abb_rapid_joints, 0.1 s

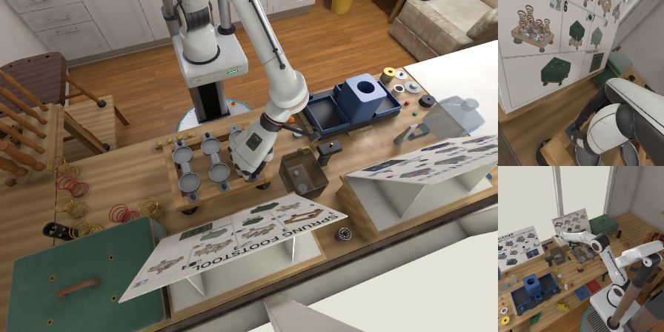R joints -12 36 84 -62 72 80, 721 19 127, -4 0 -100, 39 -92 -2, 0, tips 20 51 176, 23 82 178, 10 62 95, -15 59 84, -31 58 76. Torso joints 515. Base. Camera 1023 -87 798, -44 13 -89, 33 94 -2
MoveAbsJ [-12.4,36.2,84.5,-61.6,72.1,79.8], vmax, fine, tool0;
g_MoveTo 0.0;
Set_thumb [20.4,51.2,176.4];
Set_index [23.0,81.6,178.3];
Set_middle [9.6,62.2,94.7];
Set_ring [-14.5,59.4,84.0];
Set_little [-30.8,58.3,76.2];
Set_torso [515.3];
Set_base [0.0,0.0,0.0];

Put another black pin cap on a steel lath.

MoveAbsJ [-12.4,36.7,84.7,-61.7,71.5,80.5], vmax, fine, tool0;
Set_thumb [21.1,56.6,175.0];
Set_index [23.3,76.1,176.5];
Set_middle [9.5,62.2,94.6];
Set_ring [-14.8,59.7,83.6];
Set_little [-30.2,58.2,76.2];
Set_base [-0.1,0.0,0.0];
